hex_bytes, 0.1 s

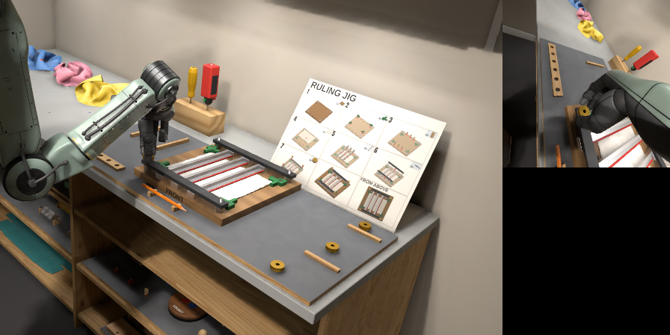R -204 565 1238, 0 100 -2, -16 2 99, 24, tips 19 34 149, 31 77 150, 8 78 150, -13 49 79. Base. Camera 1406, 5 42 91, 99 -12 0

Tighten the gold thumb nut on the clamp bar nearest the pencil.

80680B7FE802807940EF37FC81D8038017F28018008008008008007E6800800800
